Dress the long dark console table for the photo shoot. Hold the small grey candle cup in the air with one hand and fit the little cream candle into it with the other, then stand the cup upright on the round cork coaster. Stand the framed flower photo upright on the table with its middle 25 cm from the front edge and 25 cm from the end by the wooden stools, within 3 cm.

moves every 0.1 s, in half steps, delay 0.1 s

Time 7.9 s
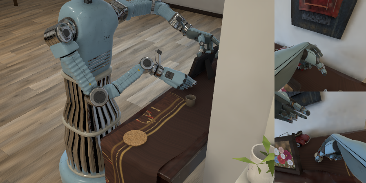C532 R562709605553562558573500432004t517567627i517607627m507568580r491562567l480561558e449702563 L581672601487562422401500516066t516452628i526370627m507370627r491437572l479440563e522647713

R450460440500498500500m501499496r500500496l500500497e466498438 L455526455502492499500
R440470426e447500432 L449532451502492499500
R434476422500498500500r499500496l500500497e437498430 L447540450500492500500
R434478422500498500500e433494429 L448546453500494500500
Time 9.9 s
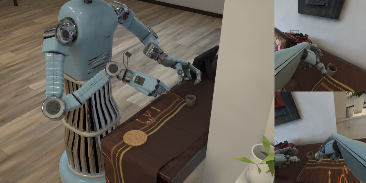C532 R526691561551562560576500434003t517568627i516607627m507568579r491564558l478562551e411692525 L556701587503563423400500497066t516452628i526370627m507370627r491437572l479440563e513686696

L503536458e502528461
L502540454
L502540454
L501534457
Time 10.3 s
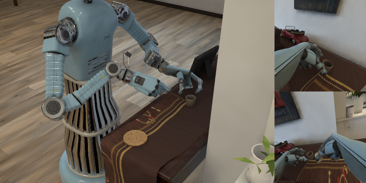C532 R526691561552562560575500434003t517568627i516607627m507568579r491564558l478562551e411692525 L557709578502563423400500497066t516452628i526370627m507370627r491437572l479440563e513692688

L501526468
L500518478
L500508489
hold
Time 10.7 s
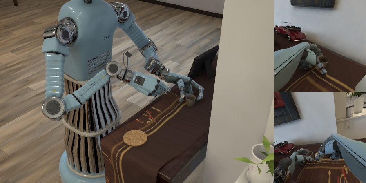C532 R526691561552562560576500434003t517568627i516607627m507568579r491564558l478562551e411692525 L557714571503563423400500497066t516452628i526370627m507370627r491437572l479440563e512697680

L498500501
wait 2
L500500500
Lt500495500i500505500m500505500
hold
Lt500495500i500505500m500505500
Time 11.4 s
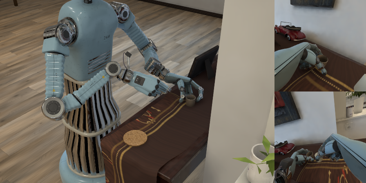C532 R526691561551562560576500434003t517568627i516607627m507568579r491564558l478562551e411692525 L557714571502563423400500497061t516450628i526372627m507372627r491437572l479440563e512697680

Lt500495500i500505500m500505500
Lt500495500i500505500m500505500
Lt500495500i500505500m500505500
Lt500501500i499500500m500505500
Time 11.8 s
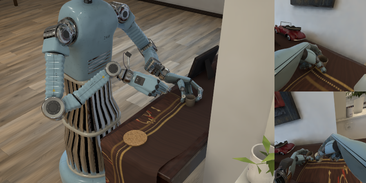C532 R526691561551562560576500434003t517568627i516607627m507568579r491564558l478562551e411692525 L557714571502563423400500497050t516444628i526378627m507378627r491437572l479440563e512697680

Lt500501500i500501500m501500500
Lt500498500i500502500m500501500r500500498l501500499
Lt500494500i500504500m500502500r500500496l501500497
Lt500492500i500504500m500504500l501500496
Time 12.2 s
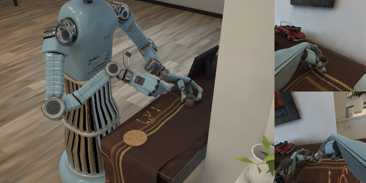C532 R526691561551562560576500434003t517568627i516607627m507568579r491564558l478562551e411692525 L557714571503563423400500497049t516444628i526379628m507379627r491437571l480440562e512697680

Li499504500r500500496l501500496
R502498499500498500500 L500492500t500494499i499505499m500504499r500500496l501500496
R505494496499492498500 L498476501i499506500m500505499r500500496e515492499
R505488492499486498500 L493462498500504500500r499500496l500500497
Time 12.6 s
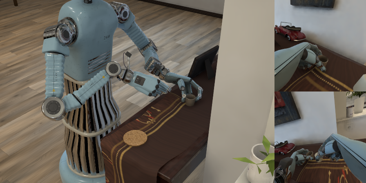C532 R526691561551562560576500436003t517568627i516607627m507568579r491564558l478562551e411692525 L557713571502563423400500497045t516441628i525379628m507380628r491438566l480439557e512697680

R508484486499482498500 L483456496500510500500r499500496l500500497
R511482485499478496500t498508499r499501499 L471460492499516498500
R513480484499474496500 L460470490499524496500i500506499r500500497l500499497
R514480486499472496500 L453480488500530496500
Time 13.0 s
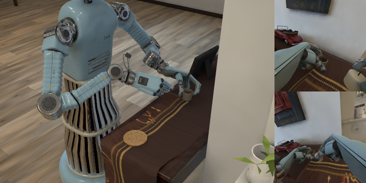C532 R528688559543561567585498448002t517569627i516608627m507568579r490564558l478562551e410684517 L552705570496563423400501506045t516441627i525379628m507381628r491438562l479439554e516694681

R514482491499472496500 L451484489499532496500r500499498l500499498e520468529
R512486493497474497500 L453486488499530496500
R509490496497478499500 L457488488499526498500
R510492505499484498500 L464488490499522498500r499498499l501500499
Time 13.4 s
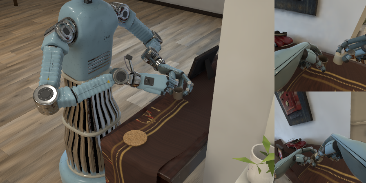C532 R530685557530562573594495466002t517569627i516608627m507567579r490564557l478562551e412669508 L541702567481564425404504528045t516441627i526379628m507381628r491438560l478438552e519689686

R515496518 L471490492499520498500
R516500526t498506498m501499496 L479494495499514498500
R512502521t497504499i501493499 L486496497499510498500r500498499
R505502513t498503499i501495499r500500501 L490496497
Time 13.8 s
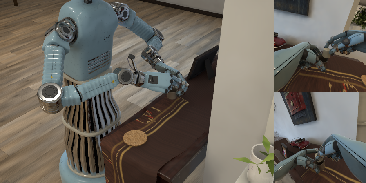C532 R533684561526561575596494471003t517568627i516607627m507568579r490564557l478562551e416666506 L535700566472564428408506540045t516441627i526379628m507381628r490437559l478438551e521685688

R501502508m500499496r500500502l501500501 L496496500500504500500
L496498501
R501500502r500500502l501500501
hold
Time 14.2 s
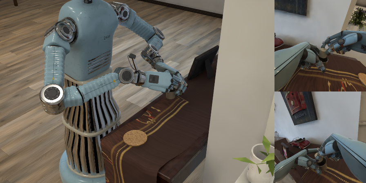C532 R534684563526561574595494471004t516567627i516607627m507568578r490564559l478562552e417669507 L534700566471564429410506542045t516441627i526379628m507381628r491435558l479438551e522684689

hold
R500508496 L500500500
R500514494
R500518496
R499518498
